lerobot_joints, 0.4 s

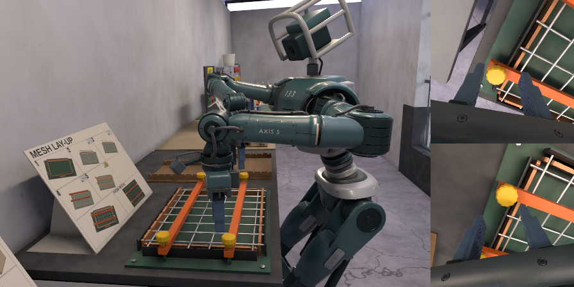R joints 105 4 -97 109 -78 80 80, 304 62 106, 0 -1 -100, -39 92 -1, 47. L joints 106 86 -102 98 92 -93 14, 390 496 107, 1 0 -100, 4 -100 0, 47. Torso joints 317. Base. Camera 411 1190 436, -3 -97 -22, -100 4 -5
{"right_j1.pos": 104.7, "right_j2.pos": 3.7, "right_j3.pos": -96.8, "right_j4.pos": 108.6, "right_j5.pos": -77.6, "right_j6.pos": 80.5, "right_j7.pos": 79.9, "right_grip.pos": 42, "left_j1.pos": 105.9, "left_j2.pos": 85.9, "left_j3.pos": -101.7, "left_j4.pos": 97.5, "left_j5.pos": 91.7, "left_j6.pos": -93.4, "left_j7.pos": 14.1, "left_grip.pos": 42, "t1.pos": 316.5, "forward.pos": 0.0, "left.pos": 0.0, "turn_left.pos": 0.0}

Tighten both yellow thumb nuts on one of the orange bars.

{"right_j1.pos": 101.6, "right_j2.pos": 7.5, "right_j3.pos": -97.0, "right_j4.pos": 97.9, "right_j5.pos": -79.1, "right_j6.pos": 83.3, "right_j7.pos": 49.3, "right_grip.pos": 42, "left_j1.pos": 102.0, "left_j2.pos": 71.5, "left_j3.pos": -100.7, "left_j4.pos": 82.4, "left_j5.pos": 93.8, "left_j6.pos": -90.7, "left_j7.pos": 29.9, "left_grip.pos": 42, "t1.pos": 316.5, "forward.pos": -0.2, "left.pos": 0.0, "turn_left.pos": 0.0}
